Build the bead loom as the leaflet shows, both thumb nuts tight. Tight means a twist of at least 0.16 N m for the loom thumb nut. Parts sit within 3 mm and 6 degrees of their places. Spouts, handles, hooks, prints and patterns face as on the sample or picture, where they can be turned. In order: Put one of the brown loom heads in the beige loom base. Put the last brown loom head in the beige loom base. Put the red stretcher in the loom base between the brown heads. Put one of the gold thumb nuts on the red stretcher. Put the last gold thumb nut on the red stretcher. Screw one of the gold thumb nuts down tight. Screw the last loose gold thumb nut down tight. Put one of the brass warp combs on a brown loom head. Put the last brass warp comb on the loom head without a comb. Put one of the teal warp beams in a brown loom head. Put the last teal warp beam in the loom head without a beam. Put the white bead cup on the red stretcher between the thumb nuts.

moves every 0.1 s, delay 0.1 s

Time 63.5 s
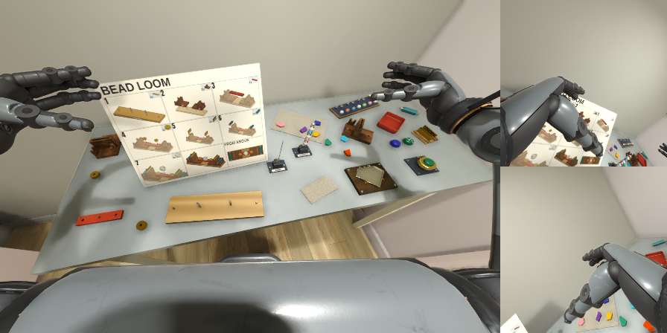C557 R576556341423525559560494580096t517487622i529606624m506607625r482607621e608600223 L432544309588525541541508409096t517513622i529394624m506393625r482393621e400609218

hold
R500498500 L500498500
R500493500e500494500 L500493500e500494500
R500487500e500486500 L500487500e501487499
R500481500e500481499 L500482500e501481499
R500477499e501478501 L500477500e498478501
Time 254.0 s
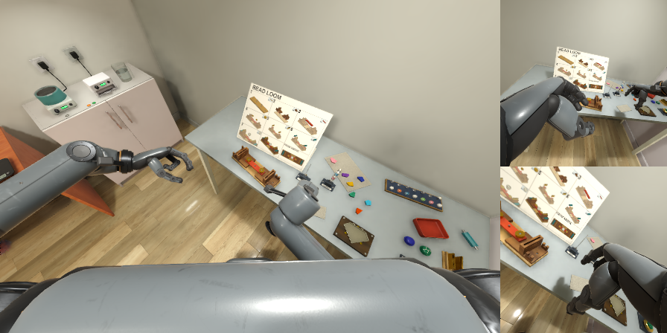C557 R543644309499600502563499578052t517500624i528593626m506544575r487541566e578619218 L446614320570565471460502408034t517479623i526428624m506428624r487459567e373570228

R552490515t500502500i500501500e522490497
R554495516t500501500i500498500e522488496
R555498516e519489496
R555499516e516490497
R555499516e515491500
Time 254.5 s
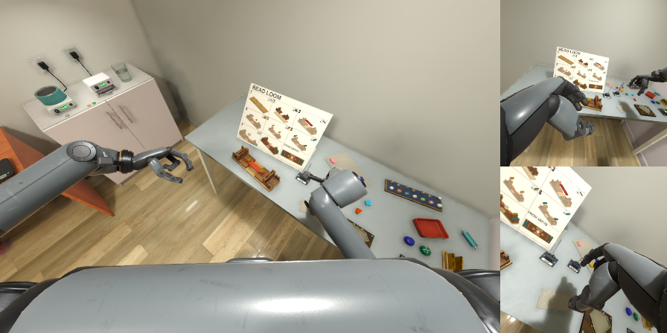C557 R573639318499600501562500578045t517505624i527588625m506544575r487541566e590613216 L446614320570566471460502408034t517479623i526428624m506428624r487459567e373570228

R555499516e515492502
R555500516e515492504
R555500515
R556500512
R557500507500499499500
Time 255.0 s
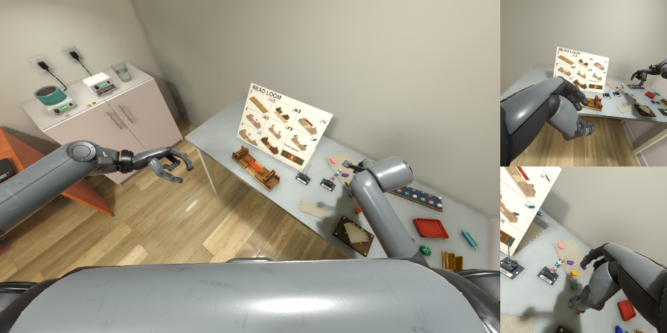C557 R603639326499600501562500578045t517505624i527588625m506544575r487541566e597609218 L446614319570566471460502408034t517479623i526428624m506428624r487459567e373570228

R556500502
R556500493
R555500485e510486488
R552499477e508485482
R548499470e505486478
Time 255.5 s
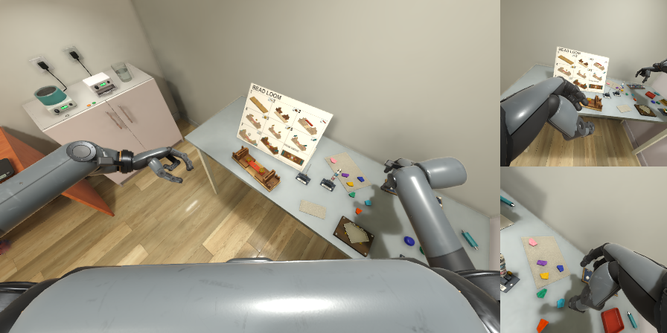C557 R633639323500600501561500579045t517505624i527588625m506544575r487541566e603602214 L446614319570565471460502408034t517479623i526428624m506428624r487459567e373570228

R543500463
R540500459
R537500457
R535501455
R534501454
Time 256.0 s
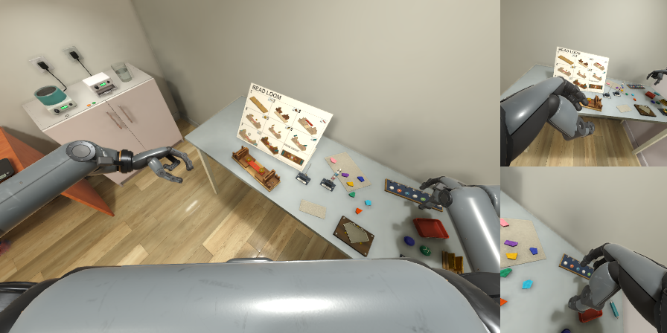C557 R654639305500600501561499579045t517505624i527588625m506544575r487541566e603596203 L446614320570565471460502408034t517479623i526428624m506428624r487459567e373569228

R534500454
R535501454
R534503455
R534508456
R533514457
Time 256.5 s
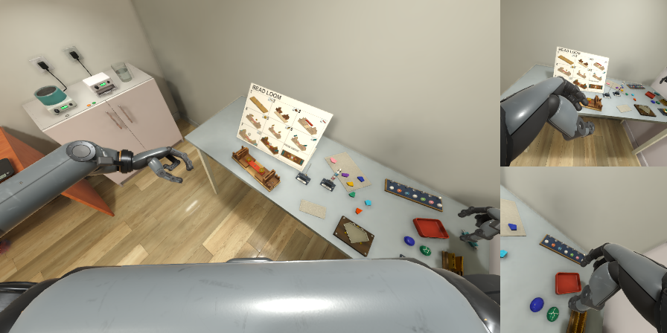C557 R675640278500600501561499579045t517505624i527588625m506544575r487541566e601587191 L446614320570565471460502408034t517479623i526428624m506428624r487459567e373570228

R530524460
R526533465
R519540476
R513541485
R506536492
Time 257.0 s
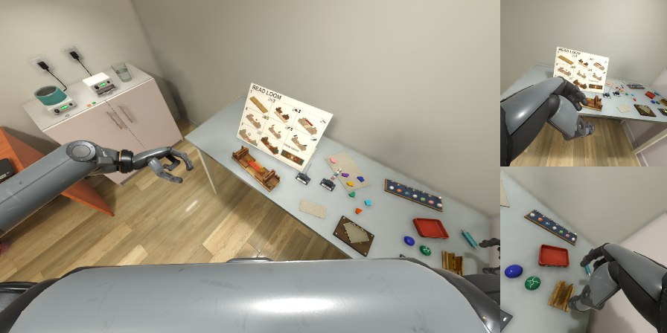C557 R688654261500600501561499579045t517505624i527588625m506544575r487541566e601588193 L446614320570566471460502408034t517479623i526428624m506428624r487459567e373570228

R502528496
R500517499500499500500
R500509500
hold
hold
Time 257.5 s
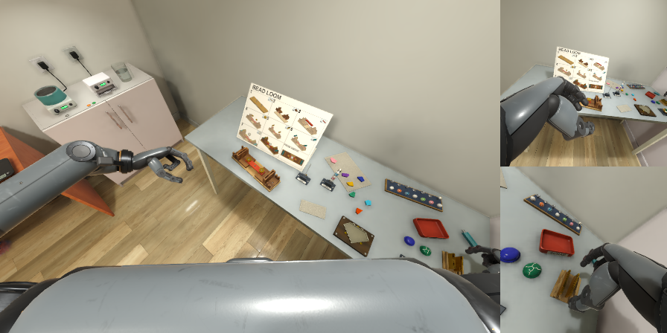C557 R690668258500600501561499580045t517505624i527588625m506544575r487541566e602593198 L446614320570566471460502408034t517479623i526428624m506428624r487459567e373569228

R500500500
hold
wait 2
R498501502
R495504505500501500500
R492508507500502500500
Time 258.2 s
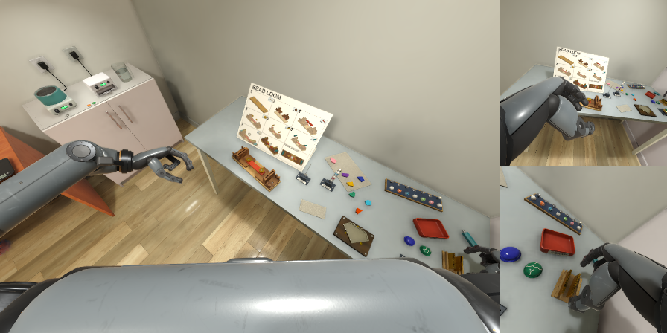C557 R689668259500600501561499579045t517505624i527588625m506544575r487541566e602593198 L446614320570566471460502408034t517479623i526428624m506428624r487459567e373569228

R492511507500503500500
R495513504
R498515501499501500500
R499513500
R500508500
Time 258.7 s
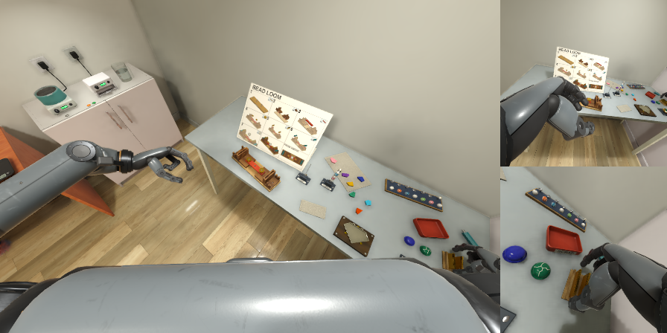C557 R687675261500600500564500577045t517505624i527588625m506544575r487541566e600596199 L446614320570566471460502408034t517479623i526428624m506428624r487459567e373569228

R500504500
hold
hold
hold
Rt500505500i500494500
Rt500510500i499489500
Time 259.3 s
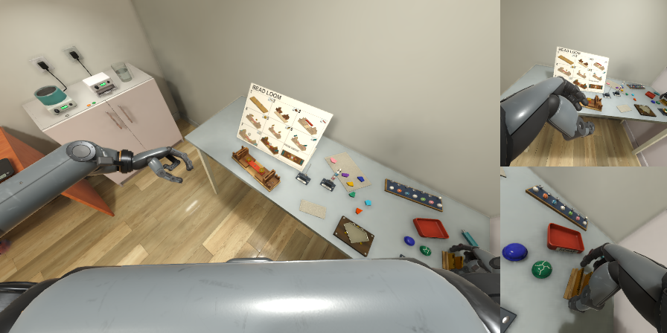C557 R687676261500600500564500577044t517505624i527588625m506544575r487541566e600597200 L446614320570566471460502408034t517479623i526428624m506428624r487459567e373569228

Rt500511500i499488500
Rt500509500i500495500
Rt500503500i499495500
Rt501513499i499484498m500500497r500500498
Rt502523496i498474494r500500497
Rt503526495i498473493m500500497
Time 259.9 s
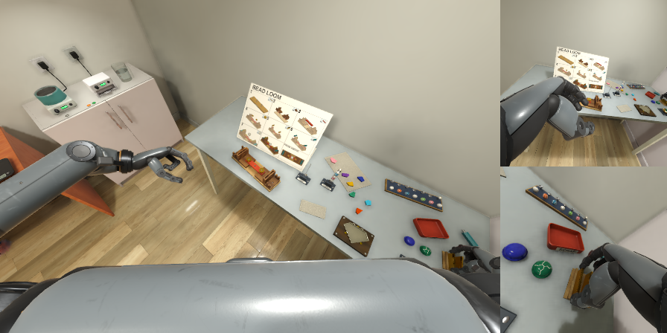C557 R687676261500600500564500577034t516511624i526579625m506544574r487541566e600597200 L446614320570566471460502408034t517479623i526428624m506428624r487459567e373569228

Rt504529494i498471492m500500497r500500497
Ri498472493m500500497r500500497
Rm500500497
Rm500500497r500500497
hold
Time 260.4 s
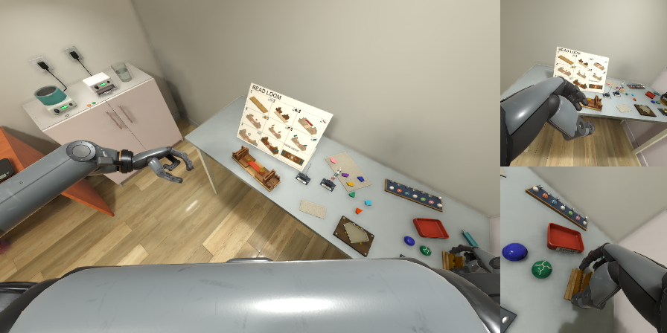C557 R687676261500600500564500577032t515512623i526578625m506544569r487541561e600597200 L446614320570566471460502408034t517479623i526428624m506428624r487459567e373569228

R500497500m500500497r500501497
R500492500
R500485500t506528495m500500497r500501498
R500477500
R497465502
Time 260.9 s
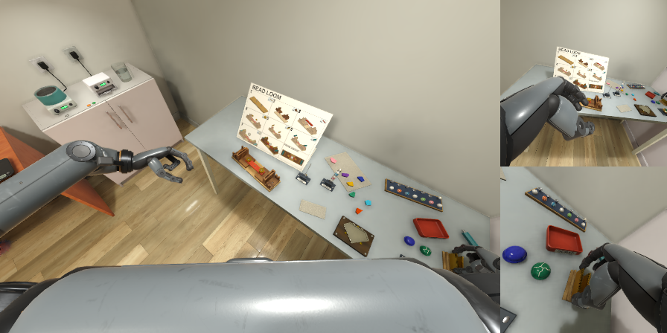C557 R686672261500600500564500577033t515512623i526578625m506544564r487542557e600595198 L446614320570566471460502408034t517479623i526428624m506428624r487459567e373569228

R493450505500501500500
R485445511
R475448519500502501500
R465458526
R457470532500502500500
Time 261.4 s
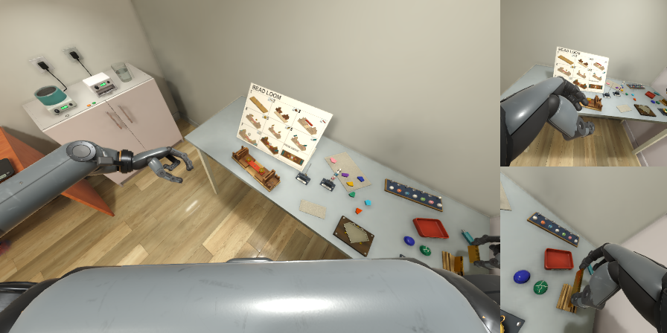C557 R678646268500600500565500576033t516512624i526578625m506544563r487542557e597589188 L446614320570566471460502408034t517479623i526428624m506428624r487459567e373569228

R452482536500502500500
R450491538500502501500
R449497539500502501500
R449499538500502500500
R449500538500502500500e496517515
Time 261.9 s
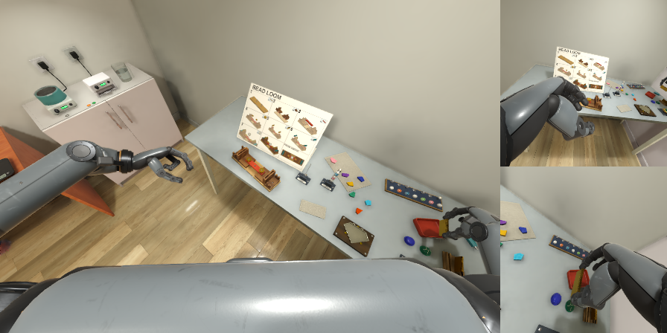C557 R651639287500600500568500573033t516512624i526578625m506544563r487542557e591597191 L446614320570566471460502408034t517479623i526428624m506428624r487459567e373569228

R448500538500502501500e499517519
R448500537500502501500e499519522
R447500536500503500500e498520525
R447500534500503500500
R445500533500502501500
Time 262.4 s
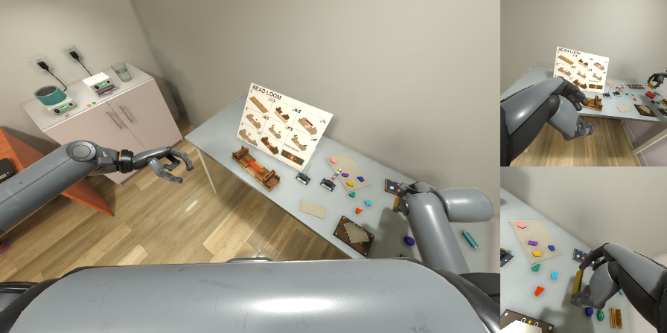C557 R623639307500600500572500569033t516512624i526578625m506544563r487542557e590607203 L446614320570566471460502408034t517479623i526428624m506428624r487459567e373569228

R444500531500502501500
R443499528500502500500
R442500526500503500500e492517536
R442500525
R441500523500502501500
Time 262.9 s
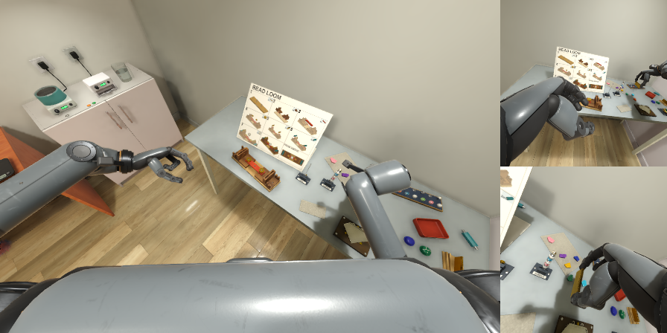C557 R595639321500600500575500566033t516512624i526578625m506544563r487542557e587615218 L446614320570566471460502408034t517479623i526428624m506428624r487459567e373569228

R440500521500502501500
R439500521500502501500
R440500520500502501500t506529494m500501500r500501500e475510540
R440500520500502500500e473507539
R440500520500502500500e468505538
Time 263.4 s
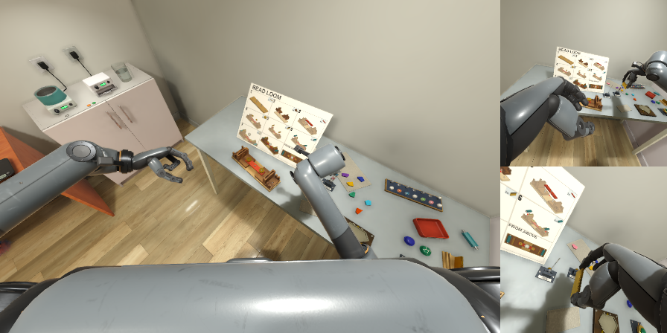C557 R560639334499600501578500562033t517512624i526578625m506545563r486542557e573623243 L446614320570566471460502408034t517479623i526428624m506428624r487459567e373569228

R440503519500502501500e465502535
R441508519500502501500e465499531
R446516517e468497525
R454524515500501501500e473497518
R467529511500501501500
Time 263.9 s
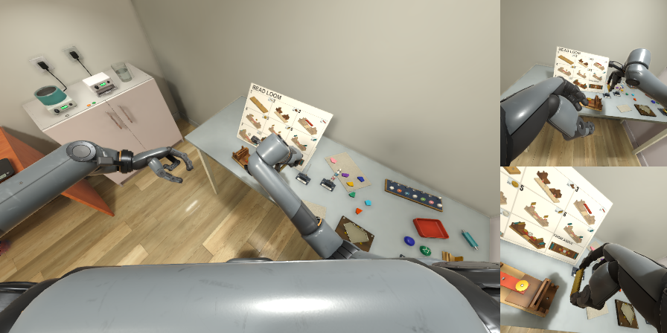C557 R529644344499600500581501559033t518512624i526579625m506545563r486543557e555623258 L446614319570566471460502408034t517479623i526428624m506428624r487459567e373569228

R482529506
R493523502
R498514500
R500507500
hold
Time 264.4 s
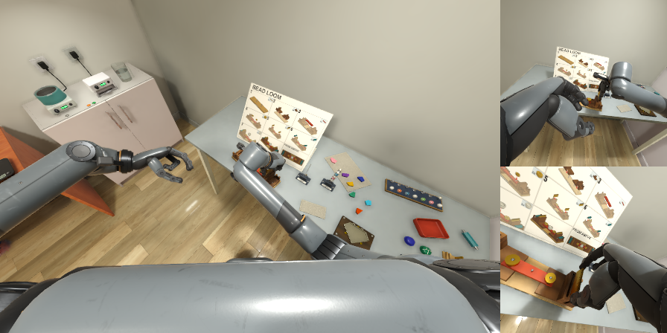C557 R521656347498600500581501559033t518512624i526579625m506545563r486543557e552623259 L446614320570566471460502408034t517479623i526428624m506428624r487459567e373569228

hold
hold
hold
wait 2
R500500499500501499500
R501502500501501498500t504528494
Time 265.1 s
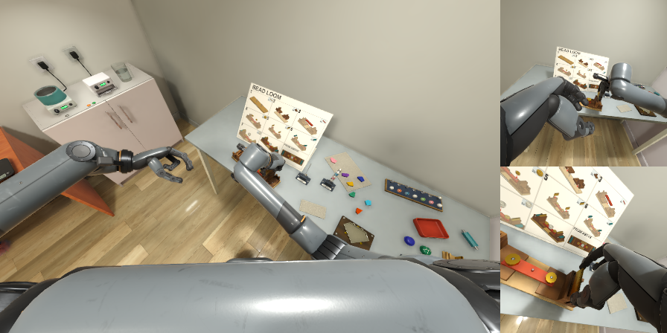C557 R521656347498600500581501558033t518512624i526579625m506545563r486543557e552623259 L446614320570566471460502408034t517479623i526428624m506428624r487459567e373569228

R501504501502500497500
R501505500502500496500
R501505500502500496500
R501505501503500496500
R502505501502500496500
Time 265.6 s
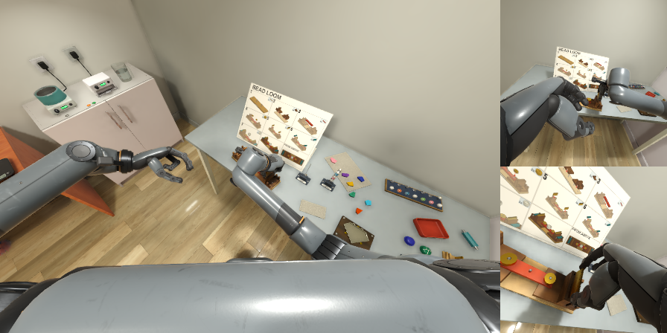C557 R522658347505600504581494558033t517512623i526578625m506545563r486543557e552623259 L446614320570566471460502408034t517479623i526428624m506428624r487459567e373569228

R501505500
R500505499
R499504498500500501500
R498502498499500502500
R499501500497500503500
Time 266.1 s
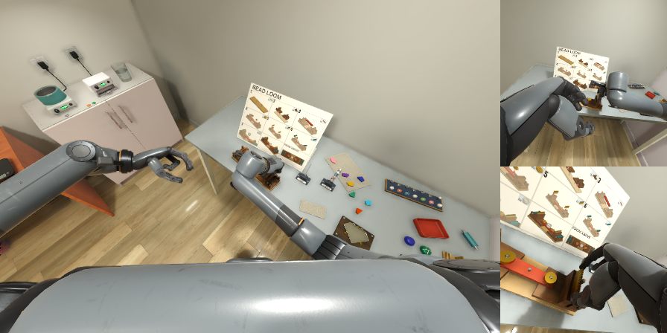C557 R522661347506600505581492558033t517512623i526579625m506545563r486543557e552623258 L446614320570566471460502408034t517479623i526428624m506428624r487459567e373569228

R500502501496500504500
R501503501496500504500
R502503501
R501504500499500501500
R501505500
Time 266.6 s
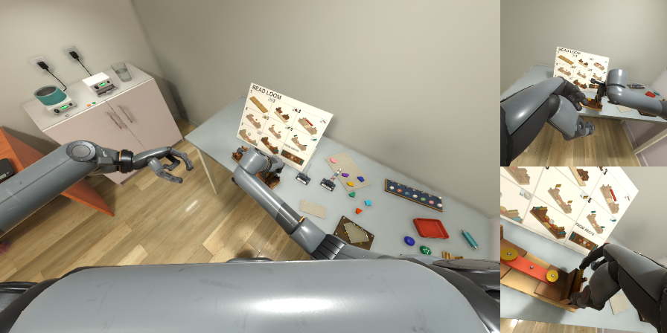C557 R522662347501600500581499558033t517512623i526579625m506545563r486543557e552623259 L446614320570566471460502408034t517479623i526428624m506428624r487459567e373569228

R501506500
R501507500
hold
R500503500
hold
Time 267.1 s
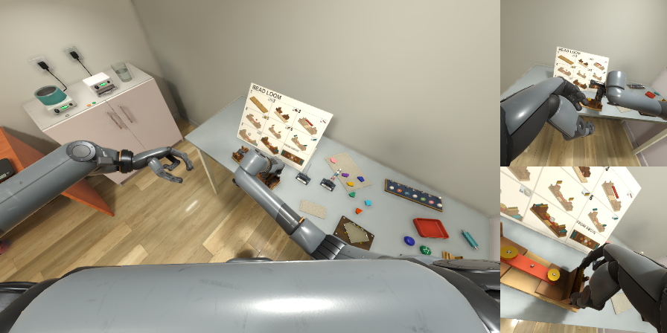C557 R522664347501600500582499558033t517512623i526579625m506545563r486543557e552623259 L446614320570566471460502408034t517479623i526428624m506428624r487459567e373569228

hold
R501502501497500503500
R502503502495500505500
R501504501496500504500
R500505500499500501500
R499506499504500496500
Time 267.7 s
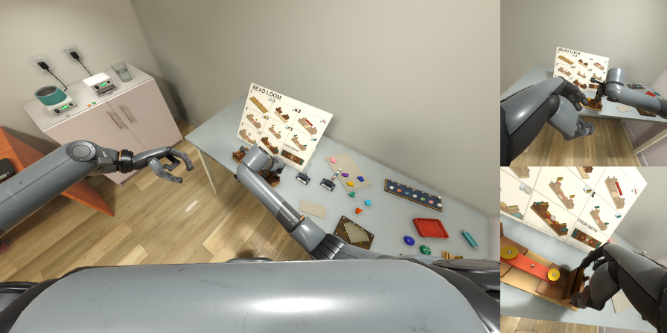C557 R523664348497600496582505558033t517512623i526578625m506545563r486543557e552623260 L446614320570566471460502408034t517479623i526428624m506428624r487459567e373570229

R497506497508500491500
R497504497506500493500
R499502499502500498500
R501500501498500502500
R502498501495499504500
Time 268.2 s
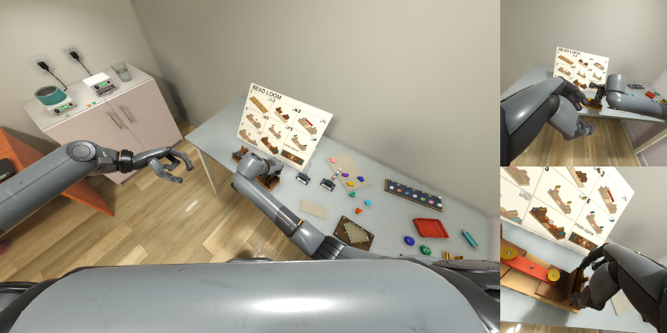C557 R522664347504600503582495557033t517513623i526579625m506545563r486543557e552623258 L446614320570566471460502408034t517479623i526428624m506428624r487459567e373569228

R501498501496499503500
hold
hold
R500499500501500500500
hold
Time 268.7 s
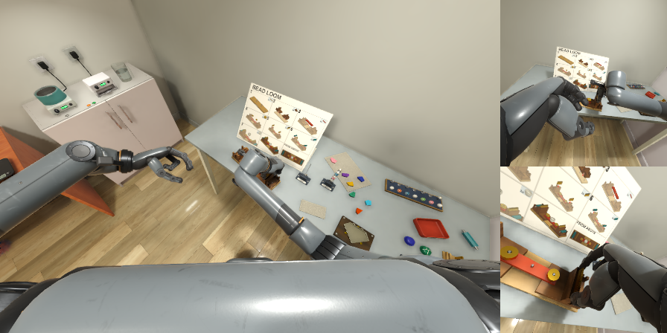C557 R522664347501600500581499558033t517513623i526579625m506545563r486543557e552623258 L446614320570566471460502408034t517479623i526428624m506428624r487459567e373569228

R500500500t502514499i499485498
R500501500t500501500i500500501
R500502500t500499500i500501500
Rt500499500i500501500
Rt500498500i500501500
Rt500498500i500502500
Rt501492500i501508499m500499504r500499504
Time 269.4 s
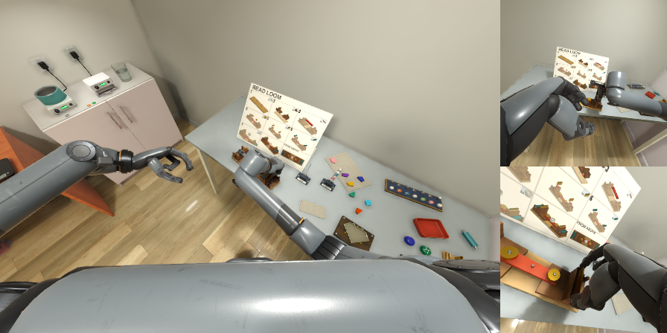C557 R522664347501600500581499558037t517510623i527582626m506545563r486543557e552623258 L446614320570566471460502408034t517479623i526428624m506428624r487459567e373569228

Rt500494500m500498507r500499505
Ri500504499m500498507r500499505
Rt499500500m500500506r500499505
Rt500501500i500499500m500501504r500499504
R501498500m500501503r500499503
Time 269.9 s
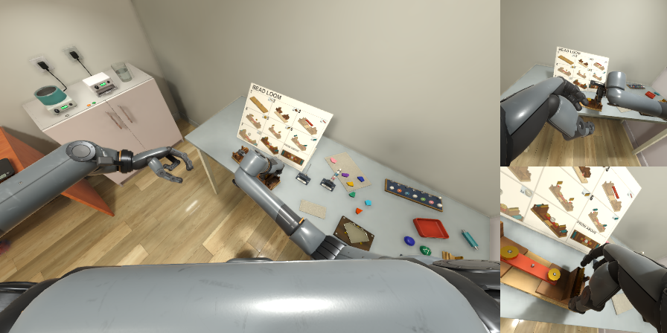C557 R522664347501600500581499558046t517504623i527588625m506543571r487541563e552623258 L446614320570566471460502408034t517479623i526428624m506428624r487459567e373569228

R500494500r500499502e503499503
R500489500m500500501
R501483499500501500500r500500501
R510482495500502500500
R524484487500505500500
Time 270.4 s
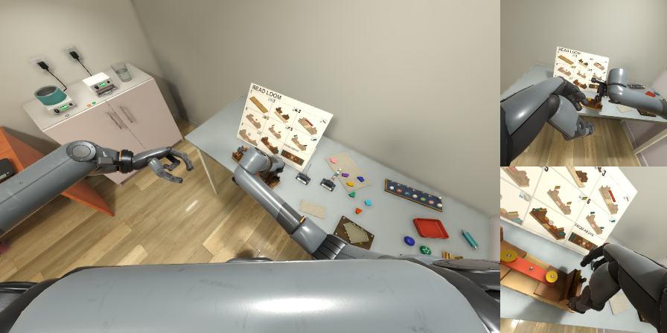C557 R522660347501600500582499558045t517505623i527588625m506544575r487540567e552623259 L446614320570566471460502408034t517479623i526428624m506428624r487459567e373569228

R535489481500507500500
R539495478500508500500
R538499479500508500500
R532502483500507500500
R524505487500505500500e513500486
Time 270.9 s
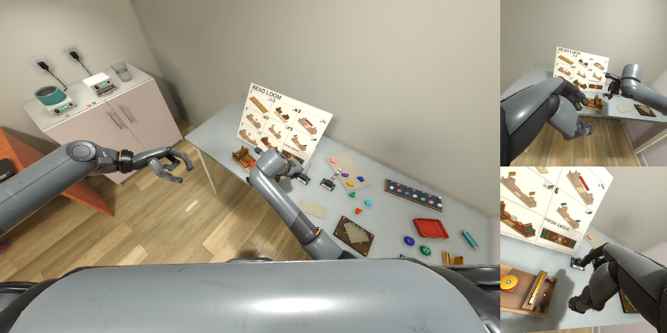C557 R539655338500600501588500548045t517505623i527588625m506544575r487540567e560625248 L446614320570566471460502408034t517479623i526428624m506428624r487459567e373570228

R516507491499503499500
R509506496
R503503499500501500500
hold
hold
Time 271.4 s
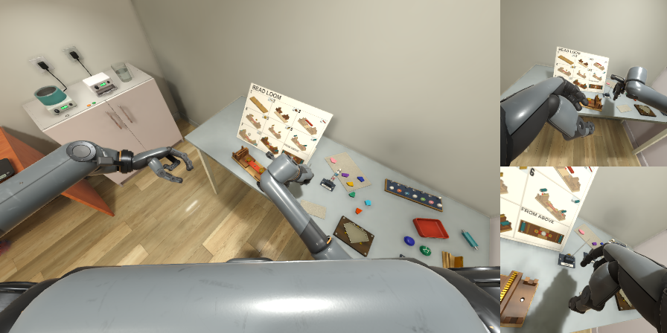C557 R547657333500600500590500543045t517505623i527588625m506544575r487540567e564625243 L446614320570566471460502408034t517479623i526428624m506428624r487459567e373570228

hold
Rt500499500i500501500m500500501
Rt500496501i500506501m500501512
Rt500490500i501509501m500515534
Rt500486499i501514499m500537545
Rt500487498i501509499m500557534
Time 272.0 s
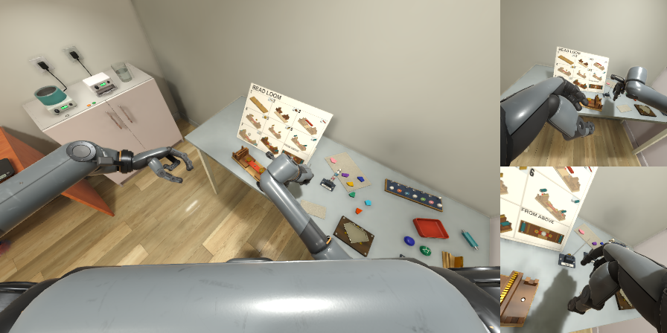C557 R547657334500600500591500543054t517500624i528594626m506546591r487540567e564625243 L446614320570566471460502408034t517479623i526428624m506428624r487459567e373570228

Ri501507498m500541516
Rm500526501
Rm500512499
hold
R505500497t500505502i500497500m500493500
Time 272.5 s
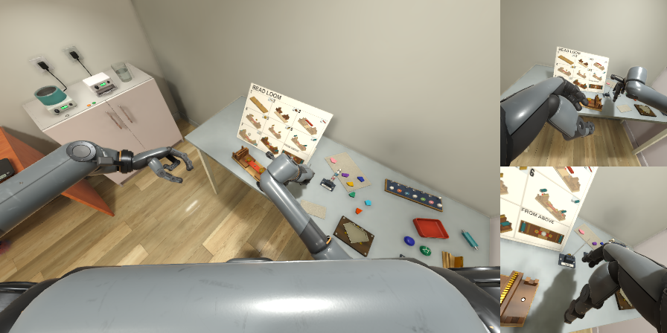C557 R547657334500600500591500543096t517487622i529602625m506606625r487540567e564625243 L446614320570566471460502408034t517479623i526428624m506428624r487459567e373569228

R514500492500502500500t500511502i499491500m500488500
R525501486500503500500t500511502i499490500m500488500
R536502480500505500500t500511501m500489500
R546502475500507500500t500507500i499493499m500488500
R553502471500509500500i499491500m500488500e521493466
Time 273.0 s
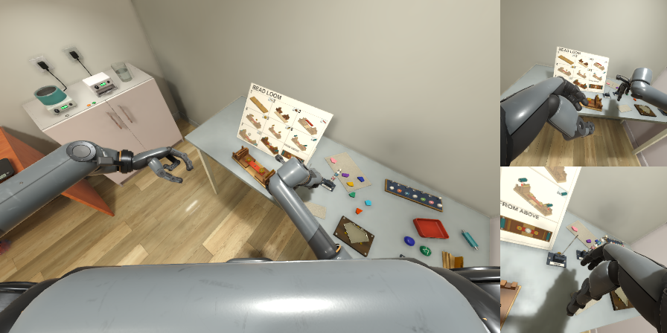C557 R560658327500600500593500537072t517501626i528590625m506590625r487540567e570624232 L446614320570565471460502408034t517479623i526428624m506428624r487459567e373570228

R556502469500510500500t500504499i499490500m500488500e520491466
R557502469500511500500t500509500i499489500m500488500e515489467
R557502469500512500500t500510500i499489500m500488500e511489469
R557502469500513499500t500509500i499487500m500488500e509489472
R557502469500514499500t500509500i499488500m500494500e507490476
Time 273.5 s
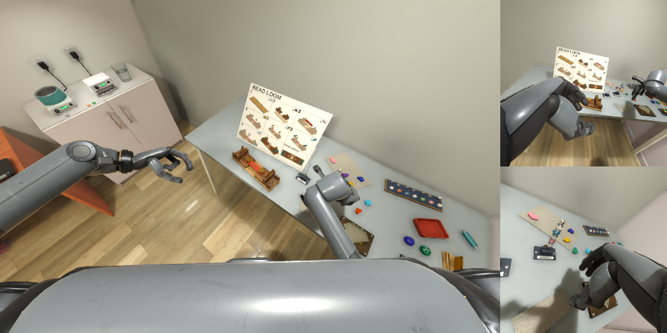C557 R587659312499600501598501520047t517510624i526575625m506572625r487540567e577620217 L446614320570565471460502408034t517479623i526428624m506428624r487459567e373570228

R557502470500514499500t500510500m500495500e505490479
R557502469500514500500t500511499e505491482
R556502469500514500500t500512499e505492486
R557502469500514499500t500506499i500496499m500496499r500500499e505493490
R557502469500514499500t500501500i500500499m500499499r500500499e505494493
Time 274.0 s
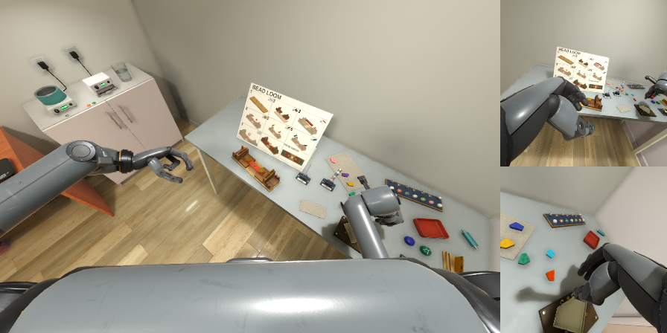C557 R621660293499600501600501492020t517527623i525563625m506564625r487540567e580613205 L446614320570565471460502408034t517479623i526428624m506428624r487459567e373569228

R557502469500514499500t500501500i500500499r500500501e507494496
R557502469500514499500t501508498i500497499m500497499r500500499e509495499
R556502469500514500500t500501500i500501500m500501500r500500501e511495502
R557502469500513500500t500503500i500500501m500499500r500500499e514495504
R557502469500512499500t500508498i500497499m500497499r500500498e516495506
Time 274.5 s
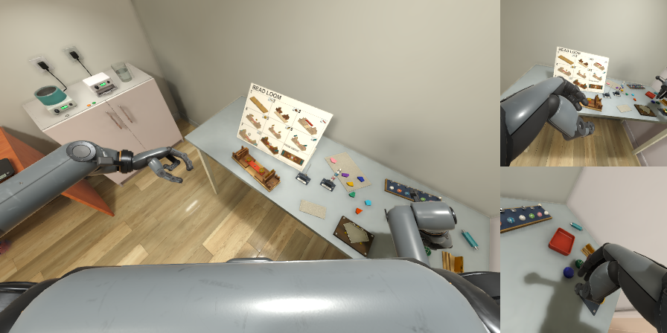C557 R649661278500600501595501468012t517532622i525561624m506561624r487540566e584611204 L446614320570565471460502408034t517479623i526428624m506428624r487459567e373570228

R556503470500511499500t500500501i500501500m500500501r500500501e517494508
R554504471499510499500m500503501r500500501e518493510
R550506473499508499500e519493511
R541508478500506499500
R532510483500504499500
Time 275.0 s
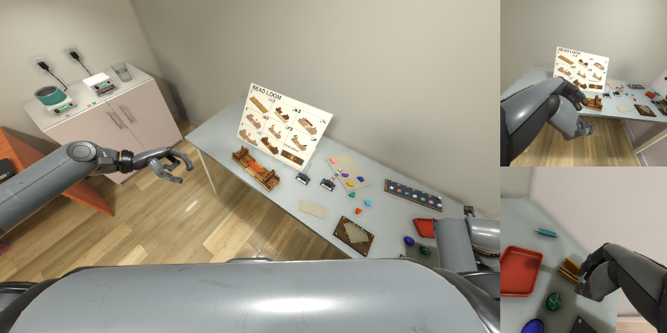C557 R681664261500600501586500449015t517531624i525563624m506563625r487540567e595607210 L446614320570566471460502408034t517479623i526428624m506428624r487459567e373570228

R521509489500502499500
R511508494500501499500
R504504498
R500502500
hold
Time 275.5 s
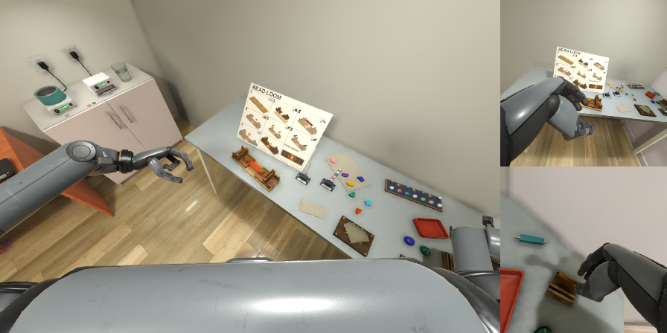C557 R689668256501600501584500446016t517531624i525563624m506563625r487540567e597607213 L446614320570566471460502408034t517479623i526428624m506428624r487459567e373569228

hold
hold
hold
R502501503500501500500
R503504505
R504508507500502500500
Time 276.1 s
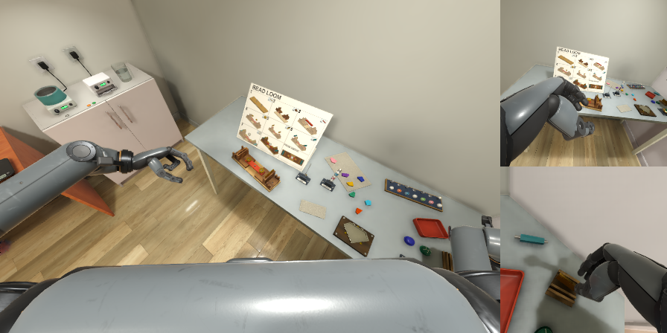C557 R690668257501600501584500446016t517531624i525563624m506563625r487540567e598607214 L446614320570566471460502408034t517479623i526428624m506428624r487459567e373569228

R505512508500503500500
R504514506
R501514502500501500500
R499512500
R499508500
